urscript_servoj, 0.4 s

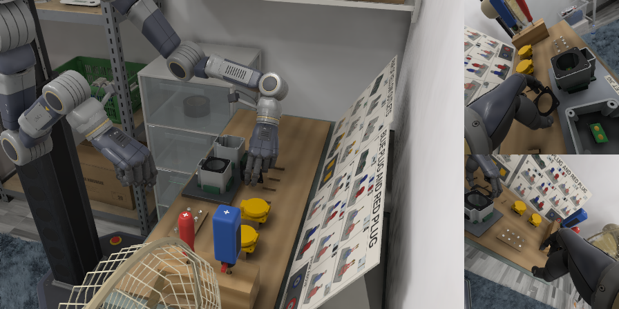R joints 12 -5 6 132 11 -91 -14, 369 -254 174, 0 0 -100, 100 -1 0, 26, tips 15 18 124, 15 75 125, 6 43 74, -10 41 66, -21 39 60. L joints 3 45 -28 43 57 -76 -68, 548 25 48, -14 -4 -99, -19 98 -1, 62, tips 15 -9 124, 24 -86 125, 6 -86 125, -10 -40 65, -21 -39 58. Torso joints 657. Base. Camera 806 -897 743, -27 79 -55, 95 31 -1
servoj([0.2081, -0.0857, 0.1089, 2.2998, 0.1900, -1.5875, -0.2394]) # right
rq_move(186) # right
set_thumb([0.015, 0.018, 0.124]) # right
set_index([0.015, 0.075, 0.125]) # right
set_middle([0.006, 0.043, 0.074]) # right
set_ring([-0.010, 0.041, 0.066]) # right
set_little([-0.021, 0.039, 0.060]) # right
servoj([0.0602, 0.7888, -0.4850, 0.7504, 0.9992, -1.3350, -1.1798]) # left
rq_move(89) # left
set_thumb([0.015, -0.009, 0.124]) # left
set_index([0.024, -0.086, 0.125]) # left
set_middle([0.006, -0.086, 0.125]) # left
set_ring([-0.010, -0.040, 0.065]) # left
set_little([-0.021, -0.039, 0.058]) # left
set_torso([0.657])
set_base([0.000, 0.000, 0.0000])

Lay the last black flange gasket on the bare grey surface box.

rq_move(185) # right
servoj([0.0597, 0.7955, -0.4834, 0.7536, 0.9994, -1.3444, -1.1725]) # left
rq_move(95) # left
set_thumb([0.016, -0.010, 0.124]) # left
set_index([0.024, -0.085, 0.125]) # left
set_base([0.000, 0.000, -0.0001])
